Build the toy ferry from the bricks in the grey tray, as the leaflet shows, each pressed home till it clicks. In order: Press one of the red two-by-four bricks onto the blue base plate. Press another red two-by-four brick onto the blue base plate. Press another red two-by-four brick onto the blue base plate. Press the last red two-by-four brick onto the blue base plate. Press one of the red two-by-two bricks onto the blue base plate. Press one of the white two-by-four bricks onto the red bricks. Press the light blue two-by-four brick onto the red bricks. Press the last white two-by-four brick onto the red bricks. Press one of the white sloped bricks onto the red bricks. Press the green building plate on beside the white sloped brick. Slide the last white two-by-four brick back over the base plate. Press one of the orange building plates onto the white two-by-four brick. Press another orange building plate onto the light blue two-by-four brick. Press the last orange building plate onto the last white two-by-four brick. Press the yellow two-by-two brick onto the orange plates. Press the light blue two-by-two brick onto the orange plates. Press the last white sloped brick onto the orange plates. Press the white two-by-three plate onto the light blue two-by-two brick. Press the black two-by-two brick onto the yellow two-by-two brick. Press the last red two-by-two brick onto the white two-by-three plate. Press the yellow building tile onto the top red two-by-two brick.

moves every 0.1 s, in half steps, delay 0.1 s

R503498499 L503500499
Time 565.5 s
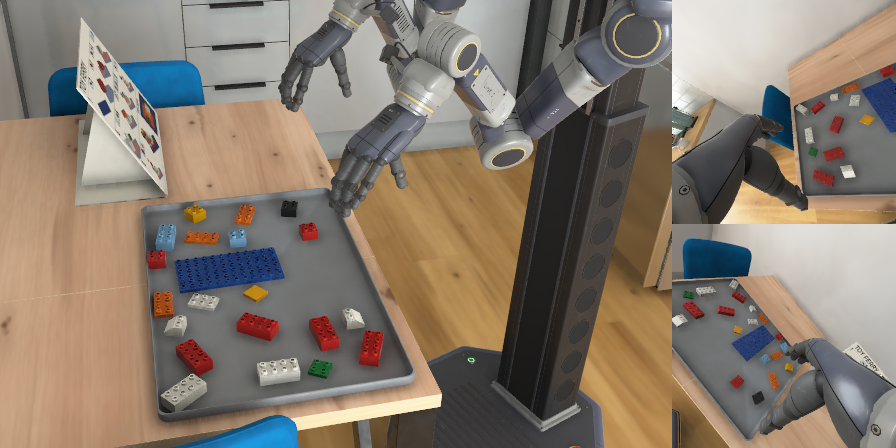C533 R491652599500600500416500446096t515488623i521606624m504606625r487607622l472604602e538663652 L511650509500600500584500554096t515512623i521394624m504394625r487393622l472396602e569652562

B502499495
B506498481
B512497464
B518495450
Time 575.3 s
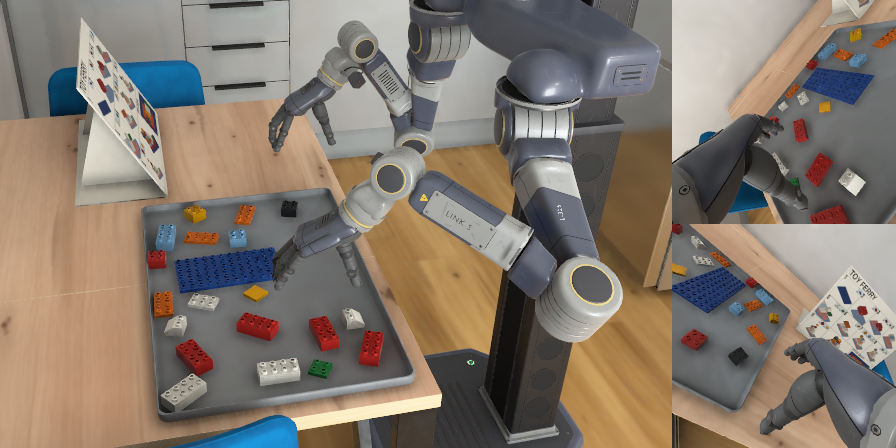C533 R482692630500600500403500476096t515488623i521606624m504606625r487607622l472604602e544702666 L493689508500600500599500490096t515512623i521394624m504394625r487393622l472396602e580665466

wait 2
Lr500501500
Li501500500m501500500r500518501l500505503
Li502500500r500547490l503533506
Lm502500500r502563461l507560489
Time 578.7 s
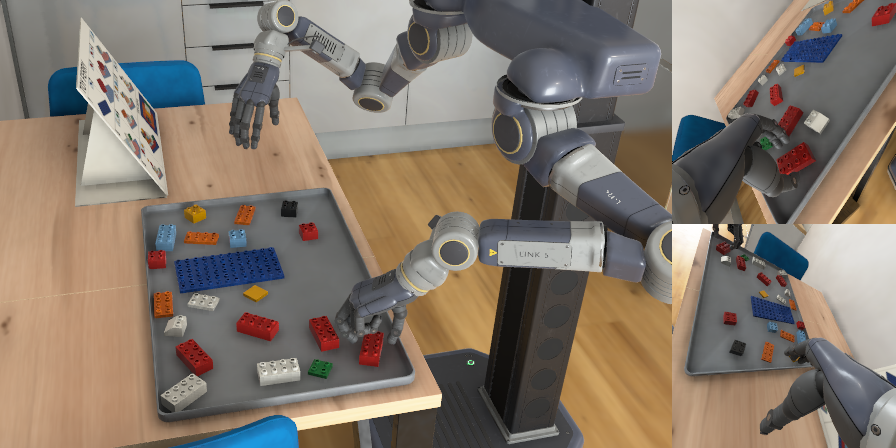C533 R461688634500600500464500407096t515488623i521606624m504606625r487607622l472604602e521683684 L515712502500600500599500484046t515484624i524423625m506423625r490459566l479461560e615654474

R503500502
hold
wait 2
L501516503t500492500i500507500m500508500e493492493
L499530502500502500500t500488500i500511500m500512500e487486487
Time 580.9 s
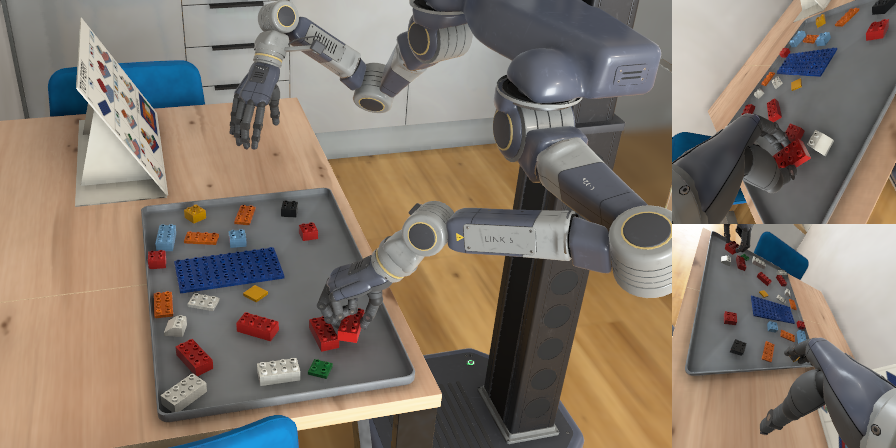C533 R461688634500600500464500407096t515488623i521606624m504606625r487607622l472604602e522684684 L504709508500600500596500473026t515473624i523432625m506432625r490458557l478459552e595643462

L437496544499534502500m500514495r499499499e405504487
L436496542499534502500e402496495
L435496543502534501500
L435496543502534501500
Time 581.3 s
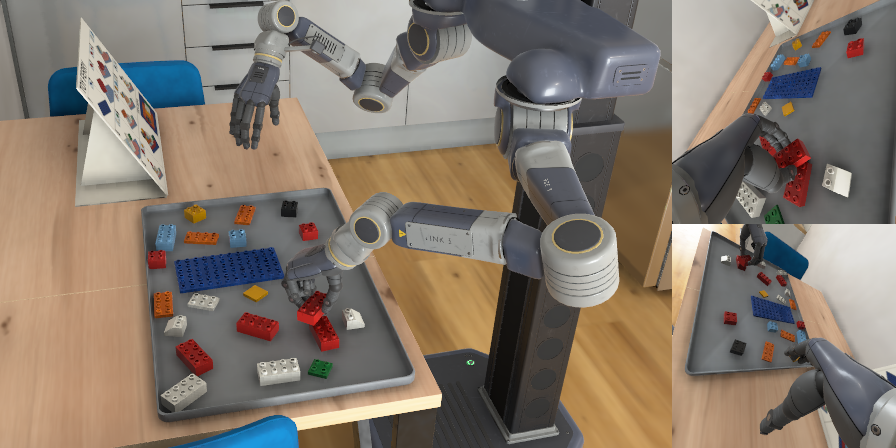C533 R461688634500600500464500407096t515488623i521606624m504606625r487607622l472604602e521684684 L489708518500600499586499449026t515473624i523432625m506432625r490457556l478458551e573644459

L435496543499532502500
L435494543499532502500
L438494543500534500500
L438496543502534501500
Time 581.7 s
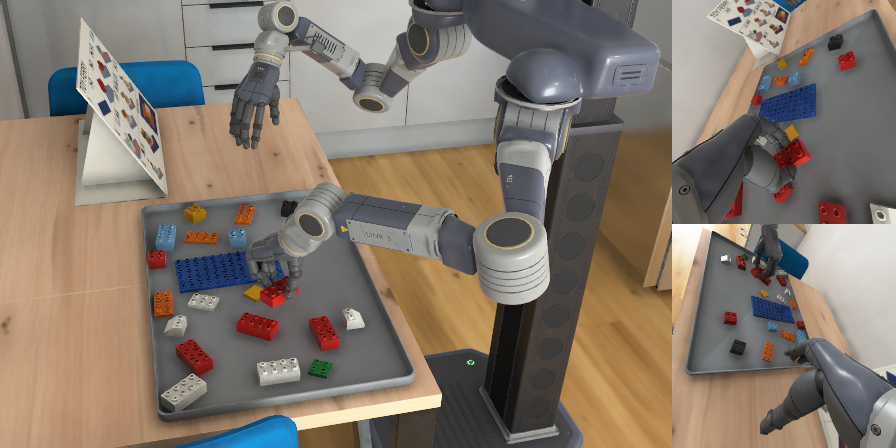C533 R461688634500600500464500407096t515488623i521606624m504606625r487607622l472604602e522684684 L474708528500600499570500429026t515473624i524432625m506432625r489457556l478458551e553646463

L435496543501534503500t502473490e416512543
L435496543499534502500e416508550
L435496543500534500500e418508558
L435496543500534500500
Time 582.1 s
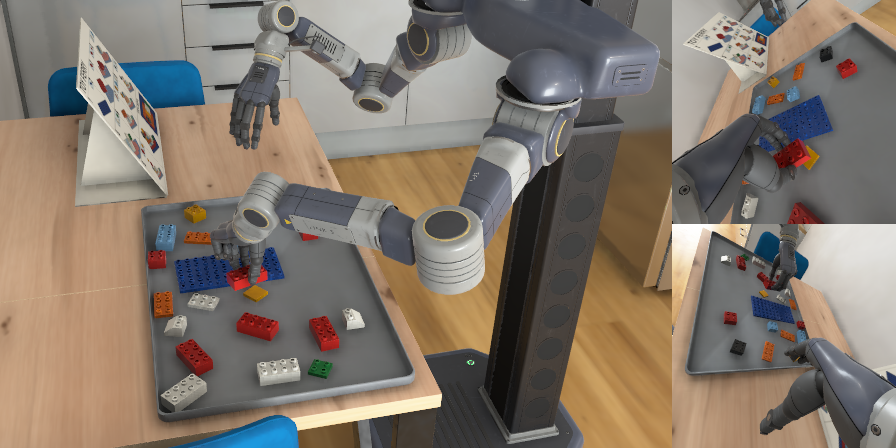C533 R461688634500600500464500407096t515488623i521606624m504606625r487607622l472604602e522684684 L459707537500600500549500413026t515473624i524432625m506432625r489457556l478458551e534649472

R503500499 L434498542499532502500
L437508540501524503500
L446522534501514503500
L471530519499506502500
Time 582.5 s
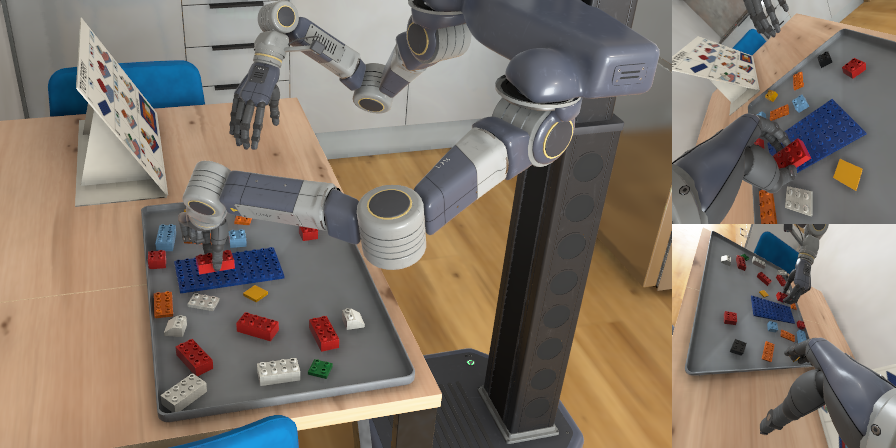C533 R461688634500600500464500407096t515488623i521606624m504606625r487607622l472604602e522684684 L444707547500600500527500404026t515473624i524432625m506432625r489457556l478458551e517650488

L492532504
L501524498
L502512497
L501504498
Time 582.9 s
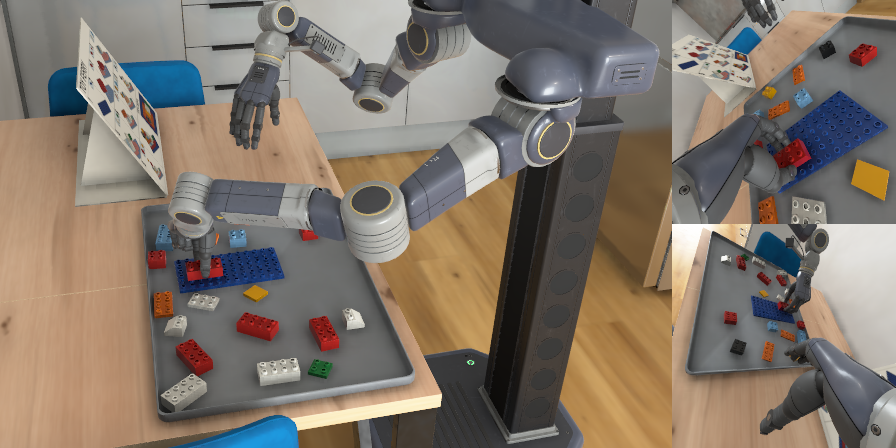C533 R461688634500600500464500407096t515488623i521606624m504606625r487607622l472604602e522684684 L440714550500600500524500403026t515473624i524432625m506432625r489457556l478458551e513654495

hold
hold
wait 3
L504498498
hold
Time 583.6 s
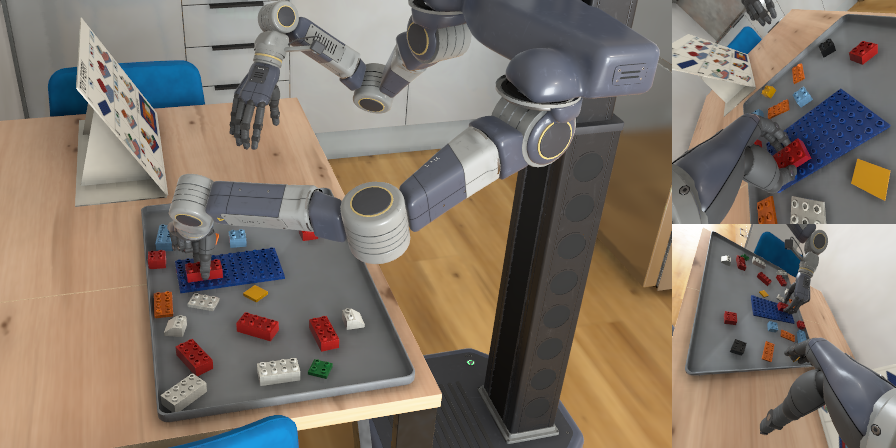C533 R461688634500600500464500407096t515488623i521606624m504606625r487607622l472604602e522684684 L439714550499600500524500403026t515473624i524432625m506432625r489457556l478458551e513654495

L503500499
R503498499
L503504499e496496502
L503514499
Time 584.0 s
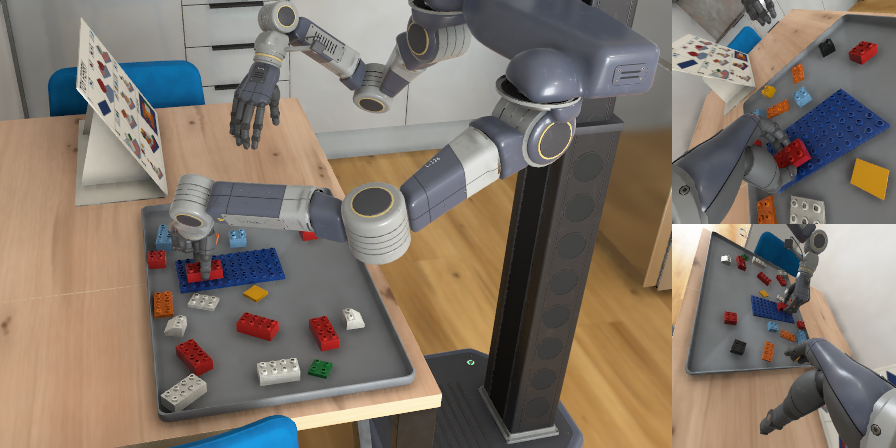C533 R461688634500600500464500407096t515488623i521606624m504606625r487607622l472604602e522684684 L440715549499600500525500403026t515473624i524432625m506432625r489457556l478458551e514654495

L503522499
L503522499
Lt503468488i498515496m500515494
Lt504467487m499516494
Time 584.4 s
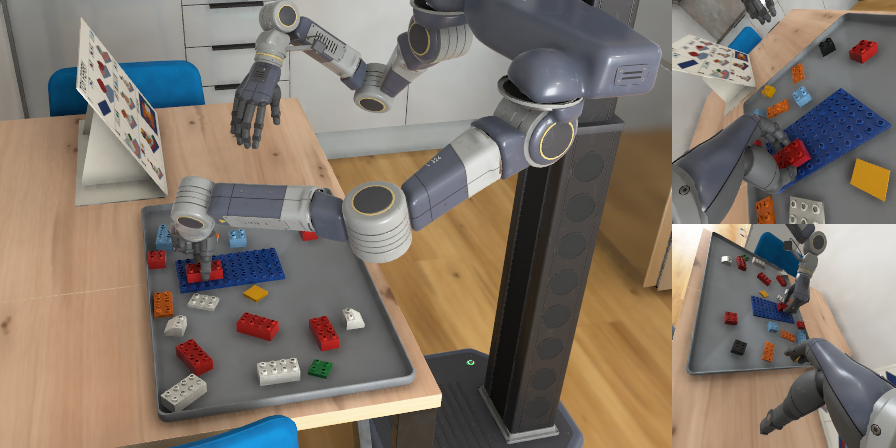C533 R461688634500600500464500407096t515488623i521606624m504606625r487607622l472604602e522684684 L440715550499600500525500403026t515473624i524433625m506433624r489457556l478458551e513654495

Lt504466487m499516494
Lt504466486i498516495
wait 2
L503528499
L503536499
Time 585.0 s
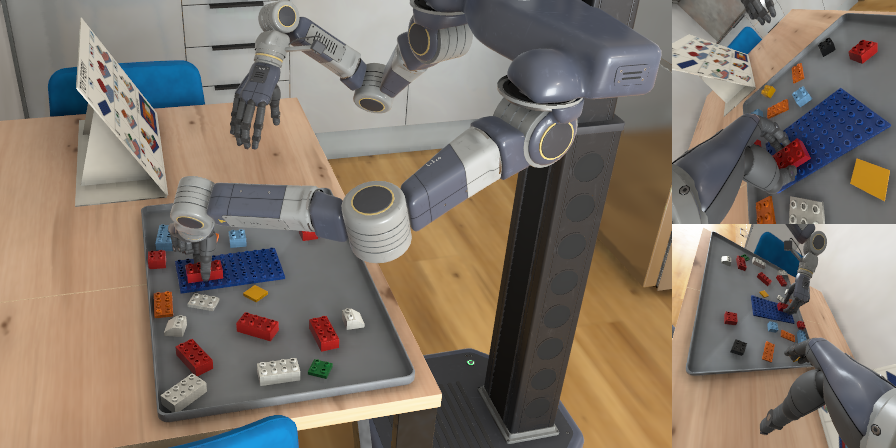C533 R461688634500600500464500407096t515488623i521606624m504606625r487607622l472604602e521684684 L440715550499600500525500403025t515473624i523433625m506433624r489457556l478458551e513654495

L501532498
L502532497
hold
hold
hold
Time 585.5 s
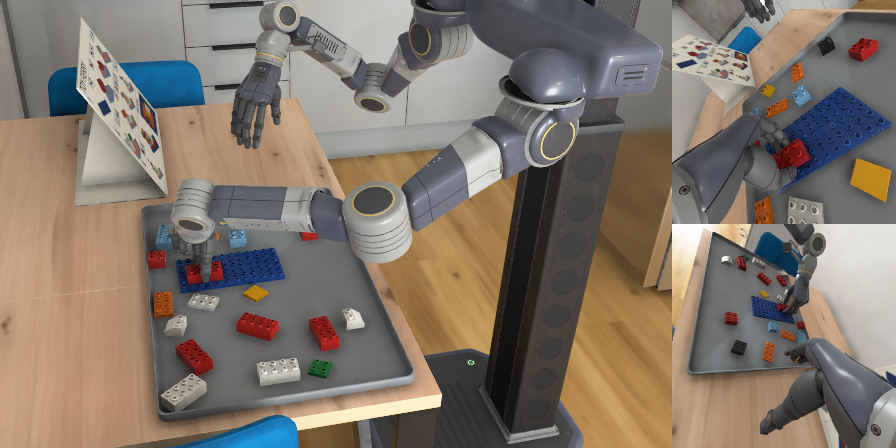C533 R462688634500600500464500407096t515488623i521606624m504606625r487607622l472604602e521684684 L439716550499600500524501403025t515474624i523433624m506434624r489457556l478458551e513655496

L502516497t502481495i499508498m500508498
L504502498t500501500i500501500m500501500
L502500497t500502500i500499500m500499500
L502498497t500502500i500497500m500497500
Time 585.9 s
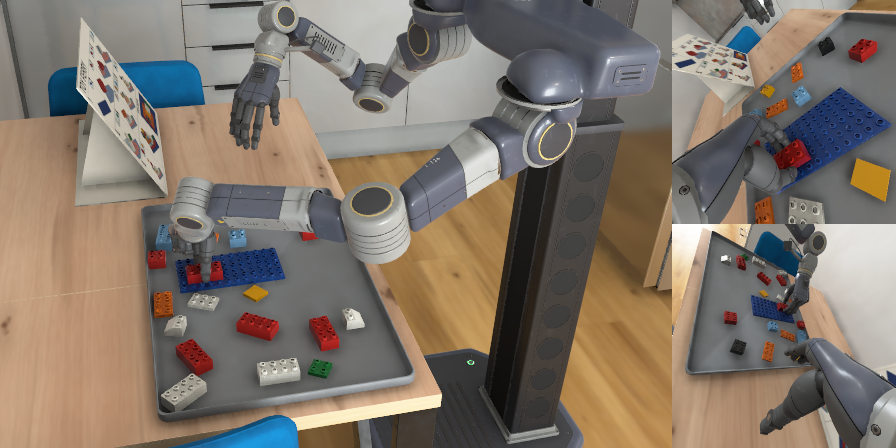C533 R461688634501600500464500407096t515488623i521606624m504606625r487607622l472604602e521684684 L439716550499600500524500403028t515476624i523433625m506433624r489457556l478458551e513654495

L504486498t500502500i500496500m500496500
L503474499t500503500
L503470499
L503476499t500503500m500498500r500500503l501502503e497484498
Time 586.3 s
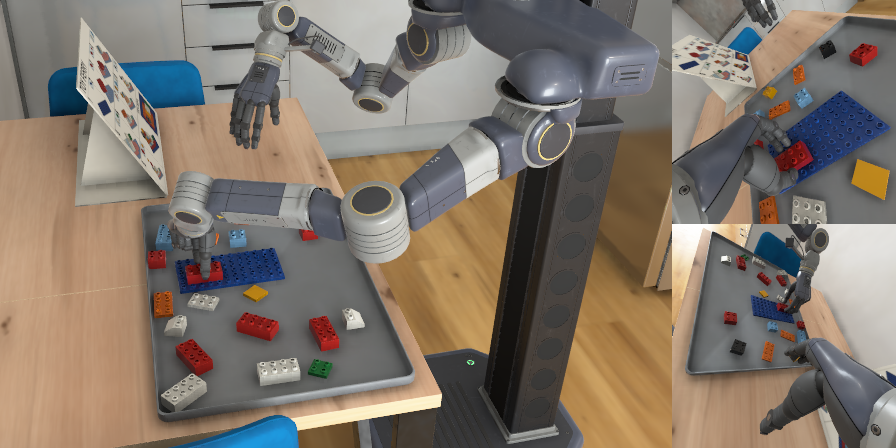C533 R461688634500600500464500407096t515488623i521606624m504606625r487607622l472604602e522684685 L439712550499600500525500403034t515478624i523429625m506429624r489457556l478458551e513653494

L503488499i500499501m500498501r500501503l500501503e497488501
Li500498501m500498501r500502507l501502505
Lr500501503l500501503
Lr500500502l500500502
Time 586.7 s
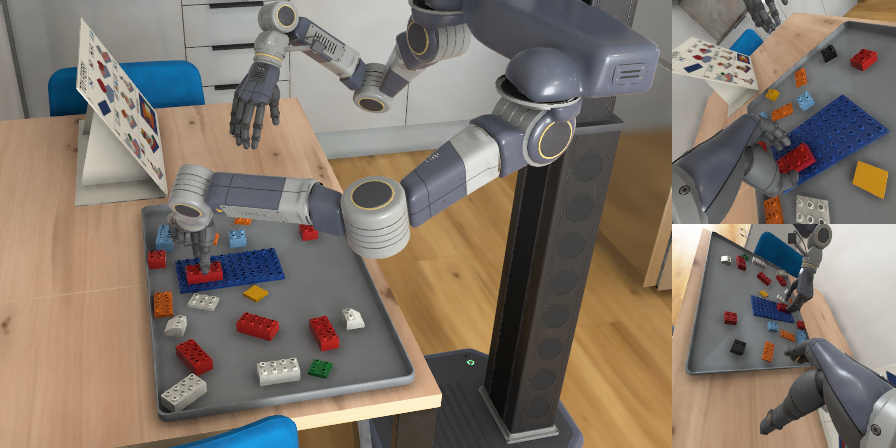C533 R461688634500600500464500407096t515488623i521606624m504606625r487607622l472604602e522684684 L440710549499600500525500403039t515481624i523427625m506427625r490459561l478460555e513651494

Lm500499500r500500502l501501503
hold
Ll501501503
L504498498t500500501r500500502
Lr500500502
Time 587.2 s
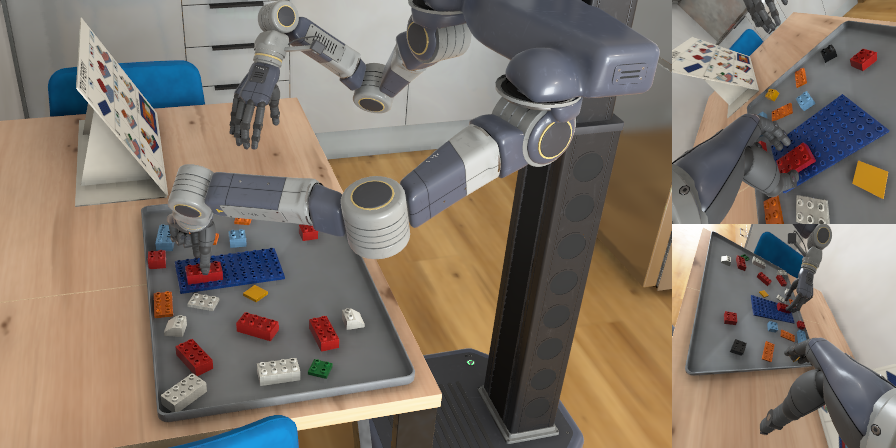C533 R461688634500600500464500407096t515488623i521606624m504606625r487607622l472604602e522684684 L440710549500600500524500403039t515481624i523427626m506426625r490459564l479461559e513651494

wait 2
Lr500501501
L501492496t500507500i500491500m500492500
L503480488500498500500t500516500i500483500m500484500
L505478467500494500500t500518500i500481500m500482500
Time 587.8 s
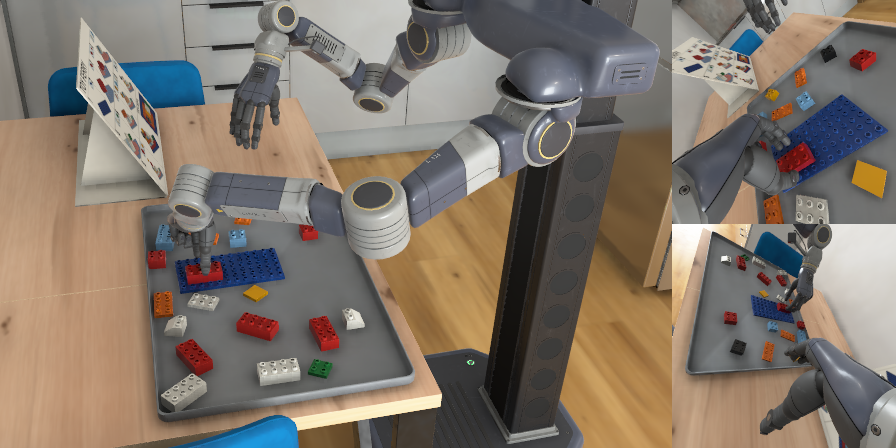C533 R461688634500600500464500407096t515488623i521606624m504606625r487607622l472604602e522684684 L440710549500600500524500403042t515482625i523425626m506425625r490460566l479461559e513651493

L506490437500488500500
L506500415503482499500e532500459
L506502403503478499500
L507502399500476500500
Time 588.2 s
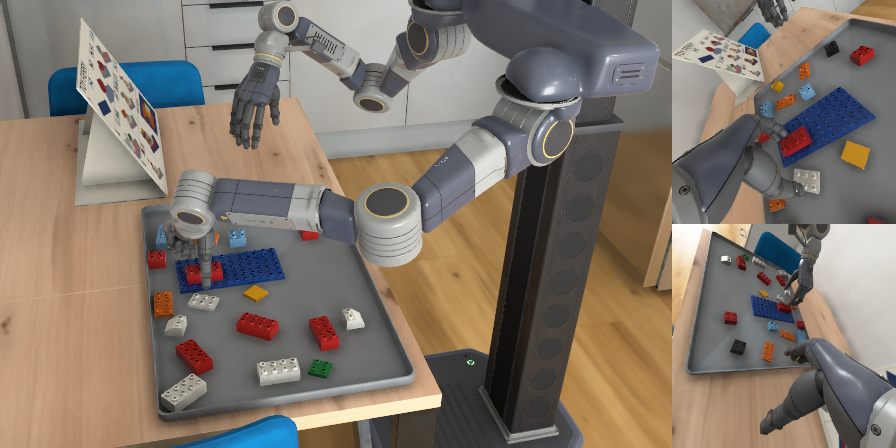C533 R461688634500600500464500407096t515488623i521606624m504606625r487607622l472604602e522684684 L440707537500600500533500406077t515499625i523407626m506407625r490460566l479461559e519650486

L508502402500476500500
L508502402500476500500e534498467
L508502402498476499500e533494472
L506502403498478499500e526496479
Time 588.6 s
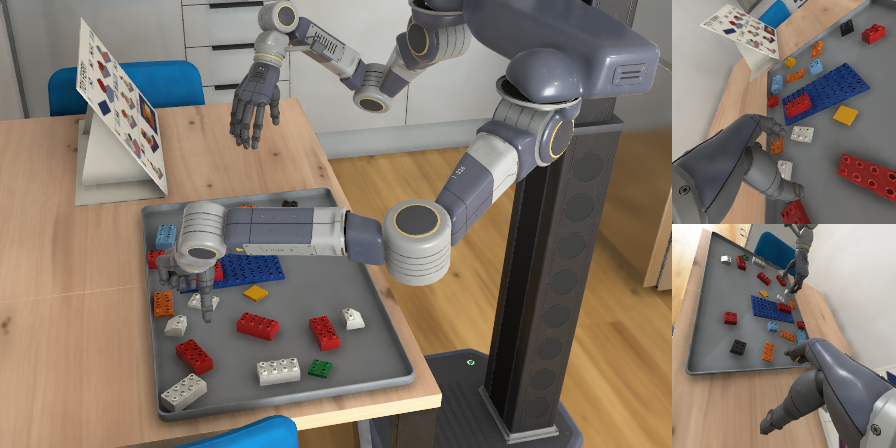C533 R461688634500600500464500407096t515488623i521606624m504606625r487607622l472604602e522684684 L442708514500600501550501413078t515500625i523406626m506407625r490460566l479461559e528651477

L506502411500482500500
L505508434500488500500
L505520467500494500500
L502520489
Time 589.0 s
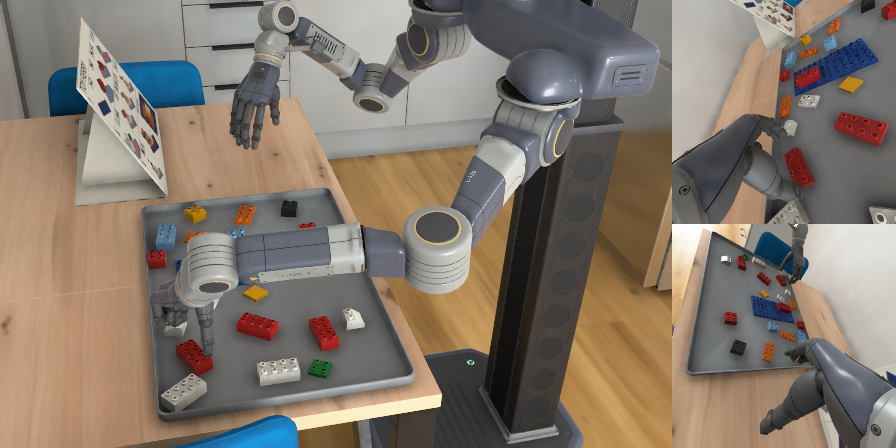C533 R461688634500600500464500407096t515488623i521606624m504606625r487607622l472604602e522684684 L443709496500600501562500421078t515500625i523406626m506407625r490460566l479461559e533651474

L501510498
hold
hold
hold
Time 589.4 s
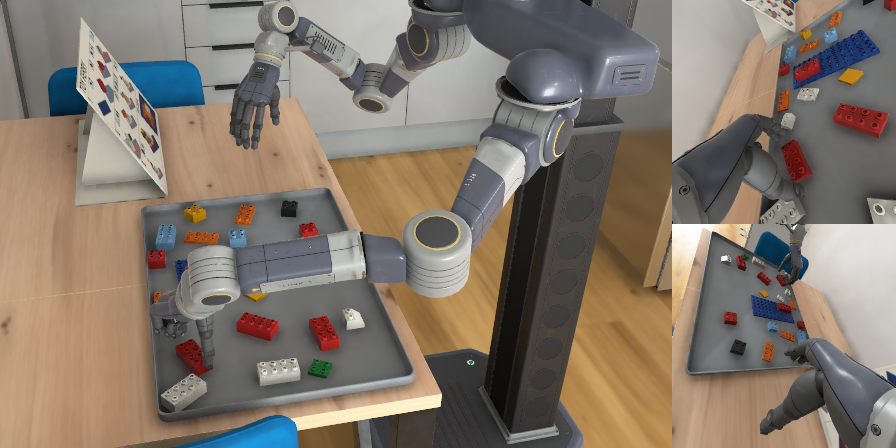C533 R461688634500600500464500407096t515488623i521606624m504606625r487607622l472604602e522684684 L443712494500600500562500422078t515500625i523406626m506407625r490460566l479461559e533652474

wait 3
L502514501t500494500i500507500m500508500
L502530501t500490500i500511500m500512500
L502526501t500490500i500511500m500512500
L502510501499500502500t500491500i500504500m500505500
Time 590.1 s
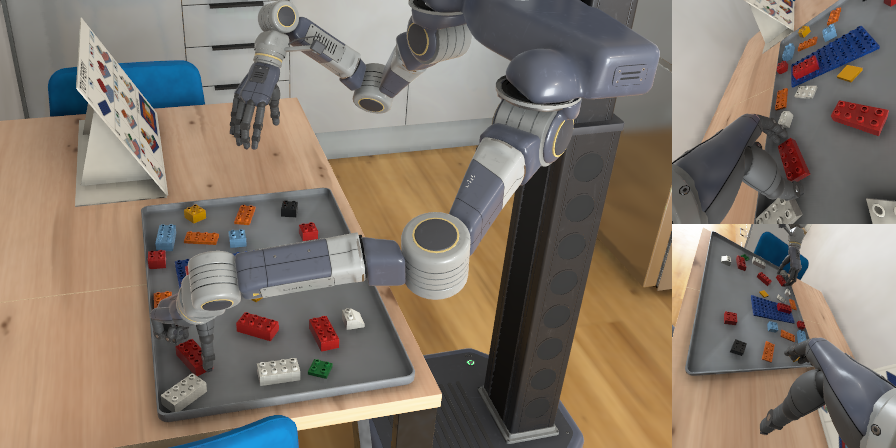C533 R461688634500600500464500407096t515488623i521606624m504606625r487607622l472604602e522684684 L443715494500600500562500422067t515495625i523412626m506413625r490460566l479461559e533654475

Lt500502500i500499500m501500500
Lt501488500i500505500m500506499r500499499l500500499
L502500501t502474497i499513499m500514497r500500497l501500497
Lt503462492i499519497m499519495
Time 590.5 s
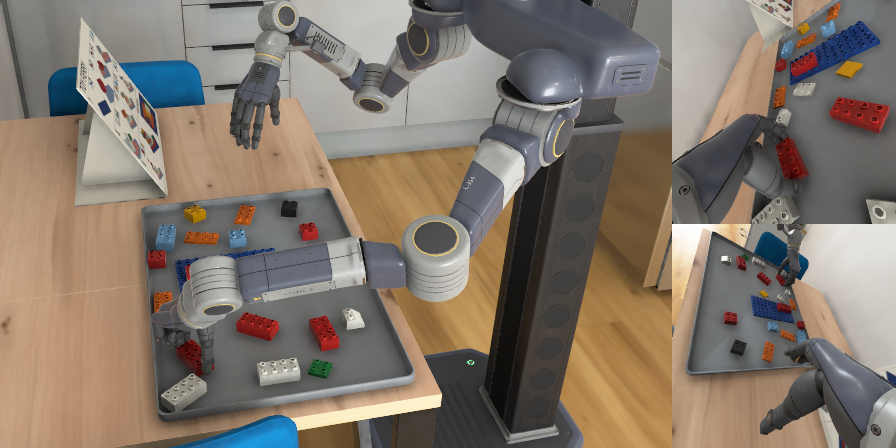C533 R461688634500600500464500407096t515488623i521606624m504606625r487607622l472604602e522684684 L443717494500600500562500422061t515492625i523416626m506417625r490460566l479461559e533655475

Lr500500497
Lt502462491i499519497m499520495r500500497l501499497
L502496501t502464492
L502480501t502466493i499518498m500518496r500500497
L502464508500498500500t501470494i499515498m500516496r500499497l500500498e500478493
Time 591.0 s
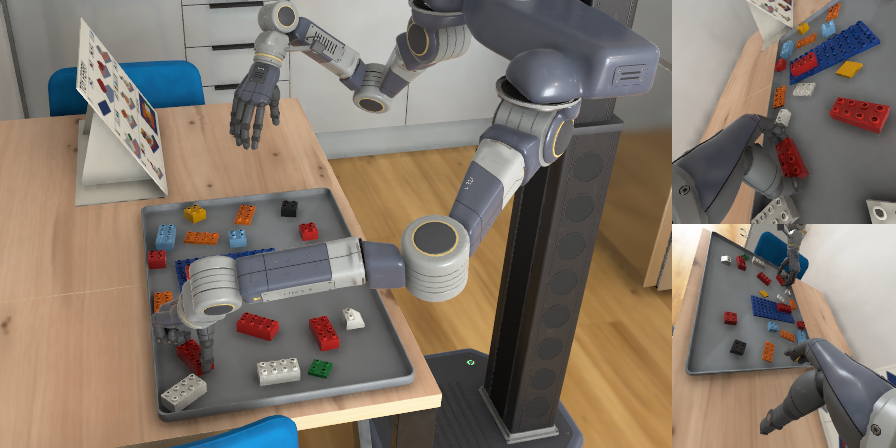C533 R461688634500600500464500407096t515488623i521606624m504606625r487607622l472604602e522684684 L443717494500600500562500422057t516490625i523418625m506418625r490460561l479460555e533655475

L500462533500490500500t501474496i499513499m500514498l500500498e502474489
L497468558500480500500t500477497i499511499m500512498r500499497l500500498
L497480565500472500500t500480498i500510499m500511498l500499498
L497490563502466501500t500482498i500509499r500499498
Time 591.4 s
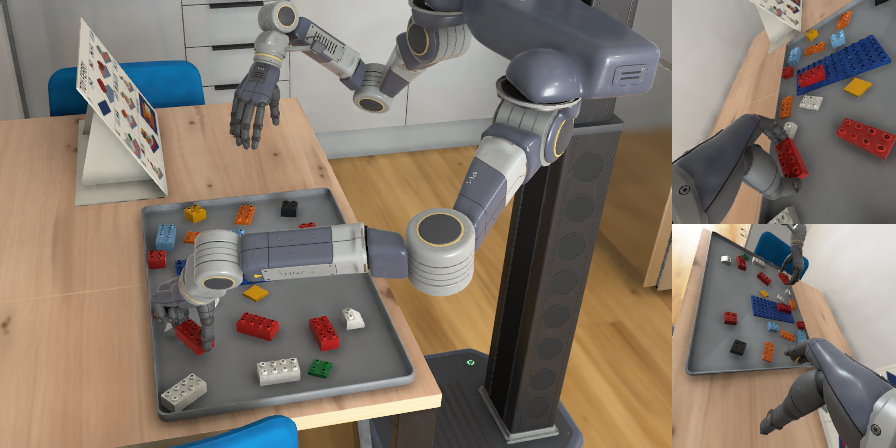C533 R461688634500600500464500407096t515488623i521606624m504606625r487607622l472604602e522684684 L442710501500600500568500427058t515491625i523418625m506418625r490459558l479460553e534650473

L495496562502464501500m500510498e494478498
L495496562500464500500t501478497i499510499m499512498r500499499l500499499e483464503
L497494563500464500500t502475497i499512499m499513498r499498499e478456507
L498494561502464501500t502474496m499514497
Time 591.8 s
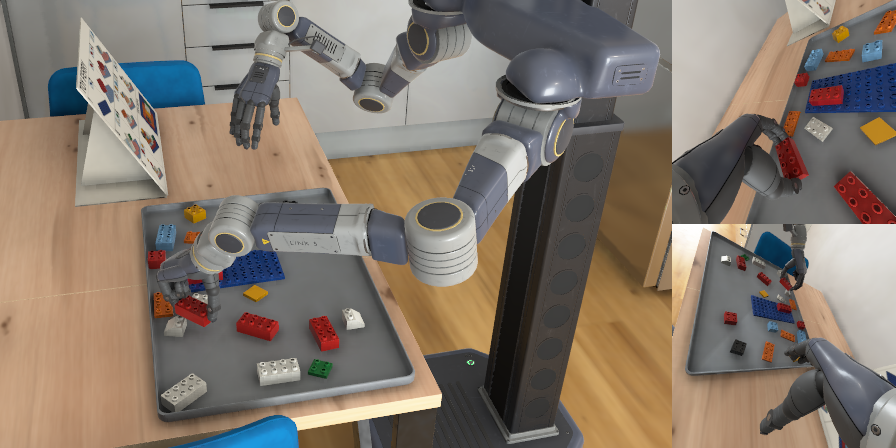C533 R461688634500600500464500407096t515488623i521606624m504606625r487607622l472604602e522684684 L441708515500600499585500447058t515491624i524418625m507418625r490458556l478459551e533645472

L498496561502464501500
L497496563501462498500m500513497
L495496562501462498500
L495496562500464500500
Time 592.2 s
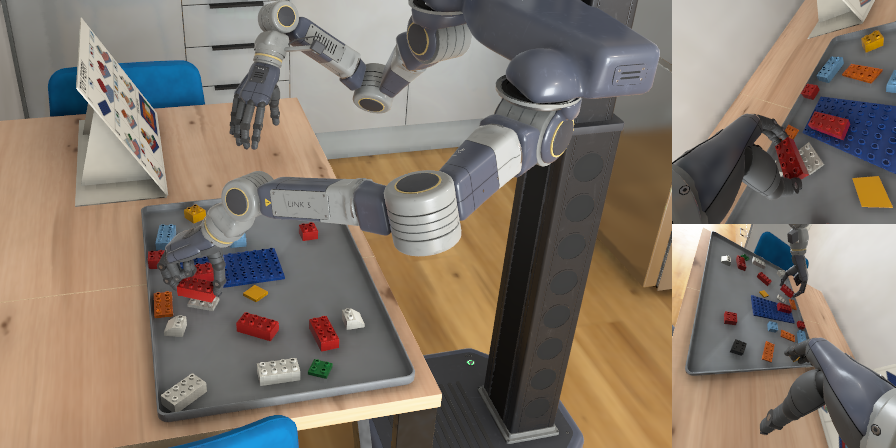C533 R461688634500600500464500407096t515488623i521606624m504606625r487607622l472604602e522684684 L440708529500600500596500472058t515491624i524418625m506418625r490457556l478458550e526636476

L496494560502464501500t501476497e455492547
L496494560502462501500e453492553
Re499496504 L496496560500462500500
L498498561500464500500t501477497i499511499m499512497
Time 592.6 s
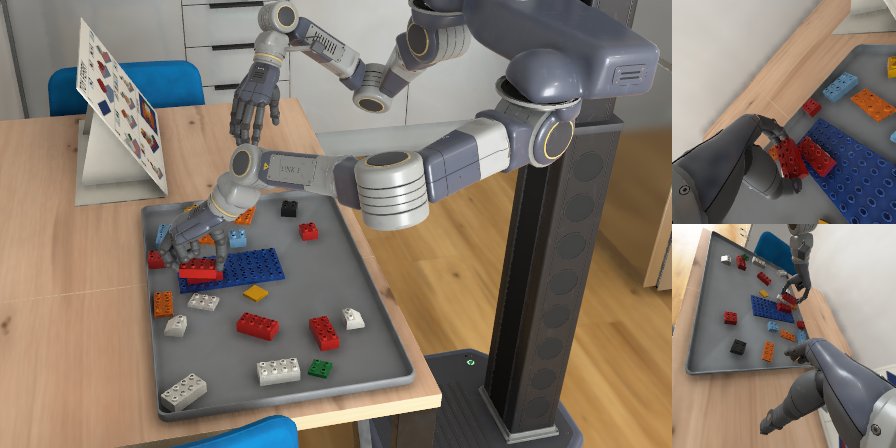C533 R461688634500600500464500407096t515488623i521606624m504606625r487607622l472604602e521684684 L438707543500600500600500500058t515491624i524418625m506418625r490457556l478458550e516634486

L497506563500470500500
L498520561500478500500
L499530538500486500500
L501534510
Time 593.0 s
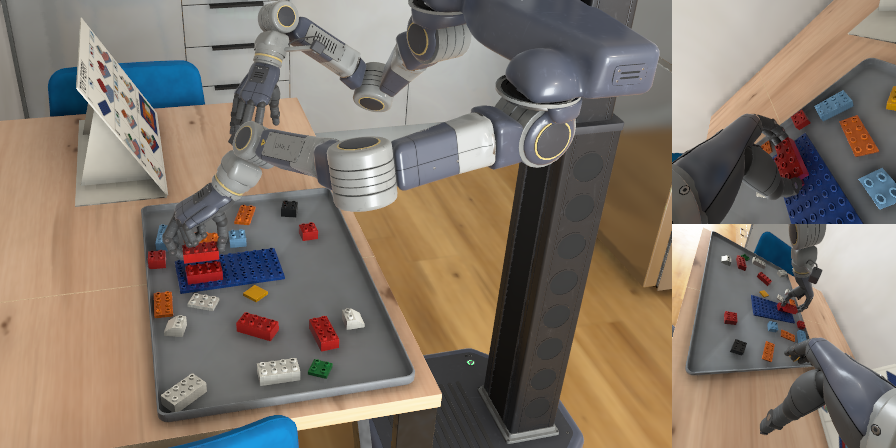C533 R461688634500600500464500407096t515488623i521606624m504606625r487607622l472604602e522683685 L437709557500600500597500523058t515491624i523418625m506418625r490457556l478458550e507637500

L501526498
L502514497
hold
hold
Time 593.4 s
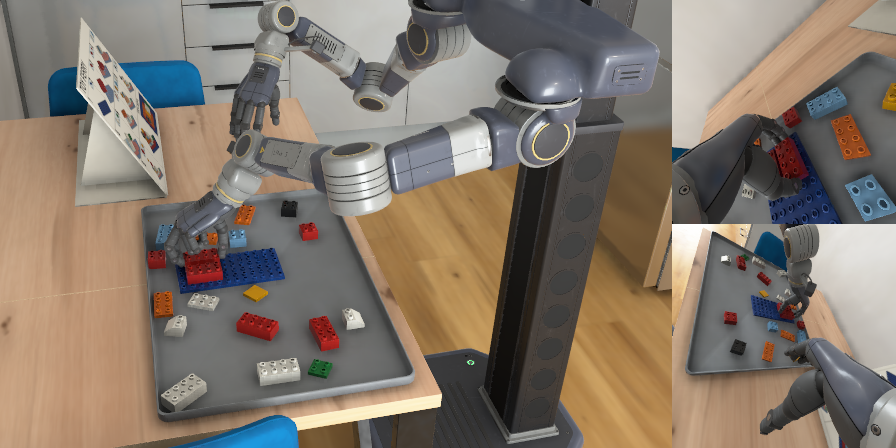C533 R461688634500600500464500407096t515488623i521606624m504606625r487607622l472604602e522683685 L436714558500600500597500525058t515491624i523418625m506419625r490457556l478458550e506640503

hold
hold
Lt501475497m500512498
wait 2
L504500491500502500500
L506500484
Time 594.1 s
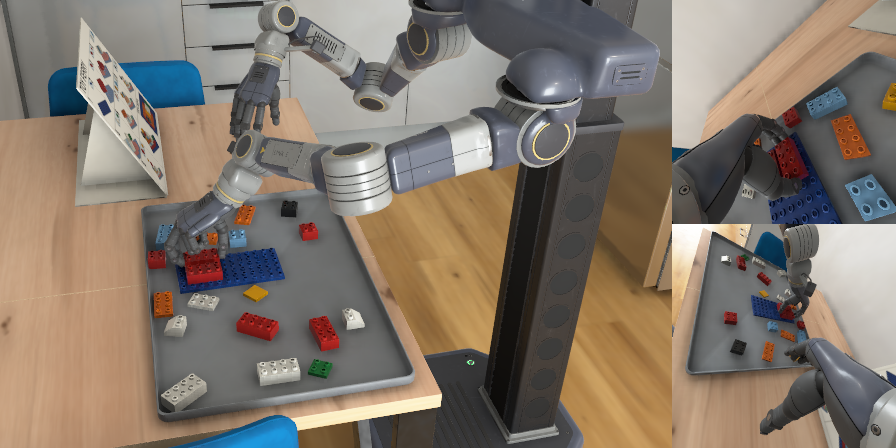C533 R461688634500600500464500407096t515488623i521606624m504606625r487607622l472604602e522683685 L436714558500600500597500525058t515491624i523418625m506418625r490457556l478458550e506640503

hold
L503500495
L503500499
L503504499e498494503
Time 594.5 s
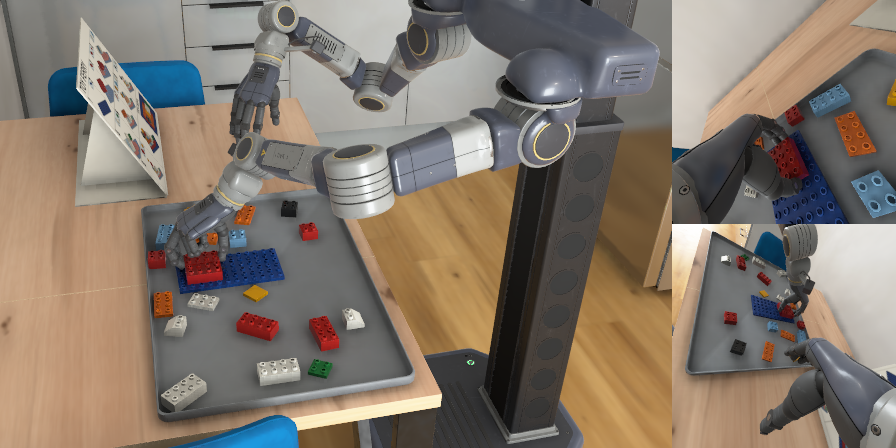C533 R461688634500600500464500407096t515488623i521606624m504606625r487607622l472604602e522683685 L437714556500600500597500524058t515491624i523418625m506418625r490457556l478458550e507640501

L503510499e497498505
L503518499
L503528499
L504534498
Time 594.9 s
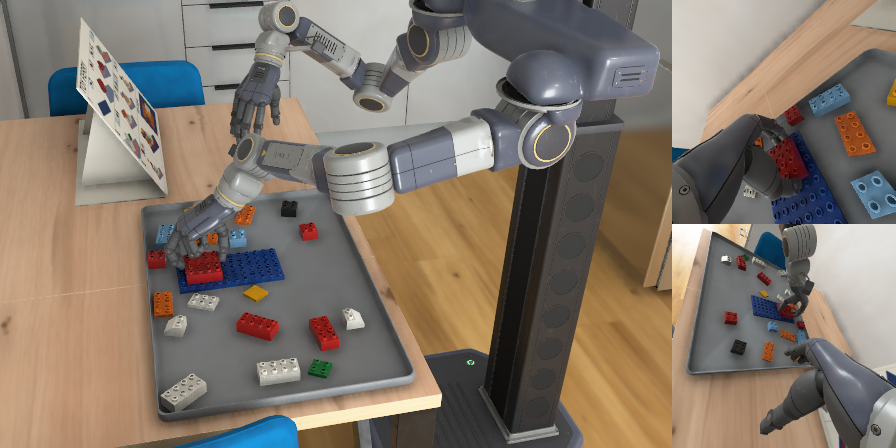C533 R461688634500600500464500407096t515488623i521606624m504606625r487607622l472604602e521684685 L437715557499600500597501524058t515491624i523418625m506419625r490457556l478458550e507640501

L504530498
L504528498
hold
hold
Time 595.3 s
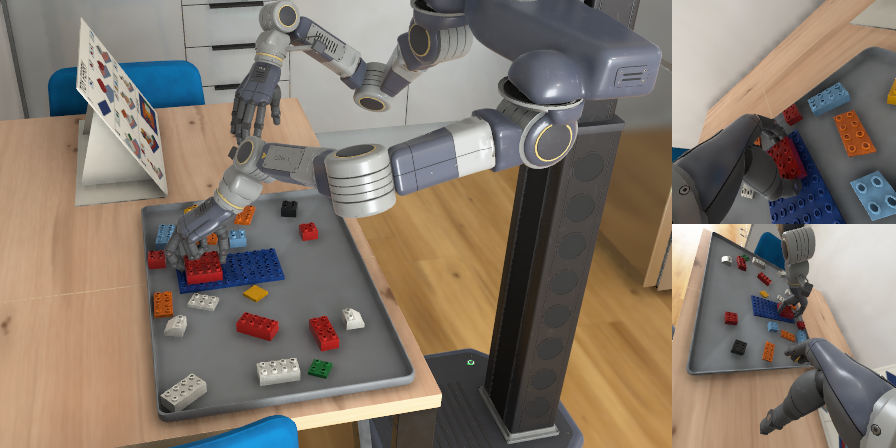C533 R461688634500600500464500407096t515488623i521606624m504606625r487607622l472604602e521684685 L437716557499600500597501524058t515492624i523419625m506419625r490457556l478458550e507641502

hold
L504514498t501487500i500505500m500506500
L504502498t500499500i500500501m500501500
L504500498t500502500i500499500m500499500
L506498499t500502500i500497500m500497500
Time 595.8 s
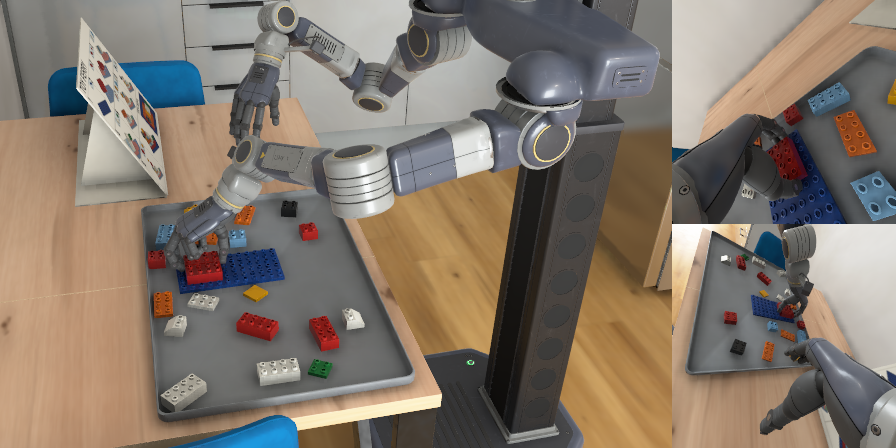C533 R461688634501600500464500407096t515488623i521606624m504606625r487607622l472604602e521684685 L436716557500600500597500524060t515494624i523418626m506419625r490457556l478458550e507641501

L506484499t500503500i500496500m500496500
L503470499t500505500i500492500m500493500r500501502l500501501
L503468499t500502500i500494500r501503503l501502505
L504476498r500501505l500501504e501484498
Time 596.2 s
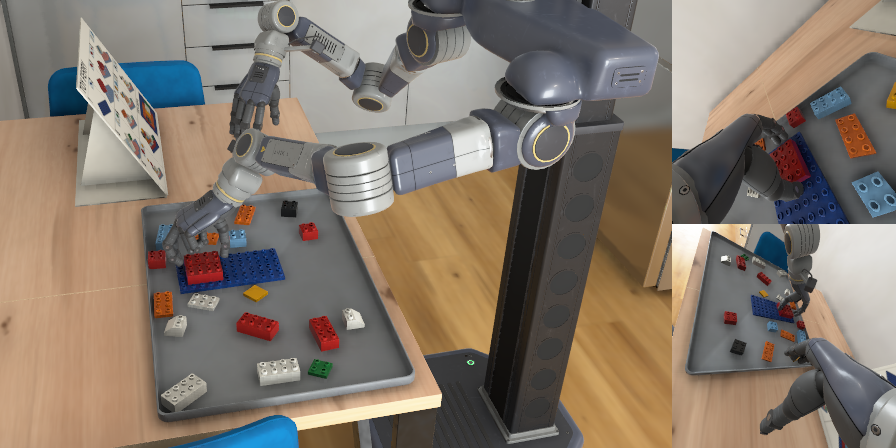C533 R461688634500600500464500407096t515488623i521606624m504606625r487607622l472604602e521684685 L437712557500600500597500524070t515498624i523412626m506413625r490458557l478459551e507639501

L501486498t500499500r500501503l501502504e499488502
Lt500499500r500499505l501501504
L503500499r500501505l501501504
Lr500501505l500499503
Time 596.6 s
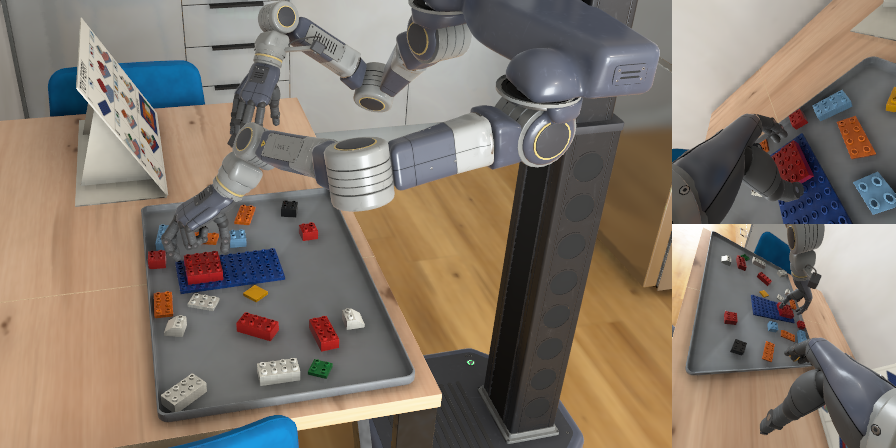C533 R461688634500600500464500407096t515488623i521606624m504606625r487607622l472604602e522683685 L437710557500600500597500524072t515497624i523410625m506411625r490459562l479461557e507637500

Lt500494500i500504500m500504500l500500502
Lt500487500i500512500m500512500
L503498499t500487500m500512500
L503498499500498500500t500488500i500512500m500512500
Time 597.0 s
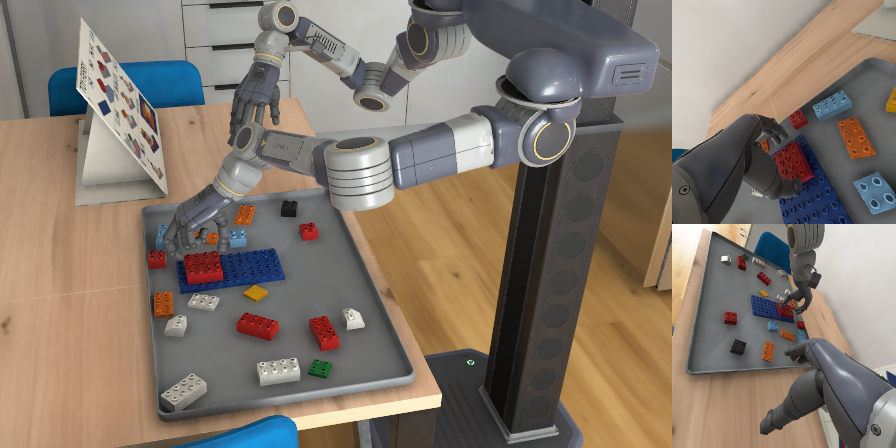C533 R461688634500600500464500407096t515488623i521606624m504606625r487607622l472604602e522683685 L437710556500600500597500524057t515489624i523417626m506418625r490460566l479461559e507637500

Lt500494500m500503500
Lt501492499m500504499r500500499l500500499
L504500501502498501500t500500501i500503500m500502500r500499500l501500500
Lt500498501i500503500m500504501r500499500
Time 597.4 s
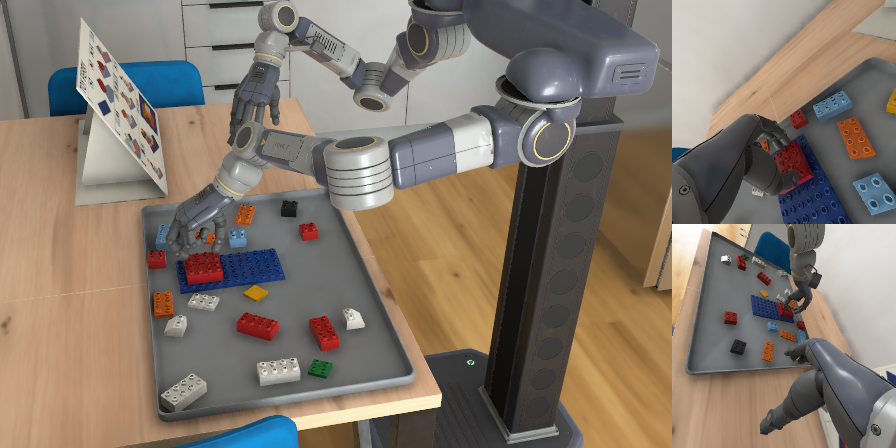C533 R461688634500600500464500407096t515488623i521606624m504606625r487607622l472604602e522683685 L437709557500600500597500525039t515479624i523426625m506425624r490460566l478461559e507637501

L503500499t500500501i500502500m500500501r500500501l500500501
L503510499t501483496i499509498m500507498r500500498l500499499
L503522499t500498500i500501500m500501500r500501500l500499500
L503530499m500501500
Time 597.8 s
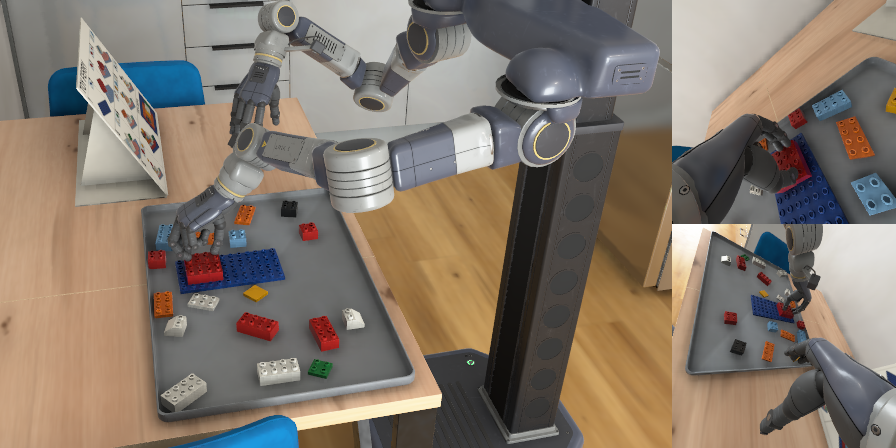C533 R461688634500600500464500407096t515488623i521606624m504606625r487607622l472604602e522683685 L437711557500600500597500526030t514476624i523432625m506430624r490460565l479461559e507638501

L501540496i501496501r500500501l500500501
L501538496i501495501
Li501494501m501498501
L503538495t503501500i501494501
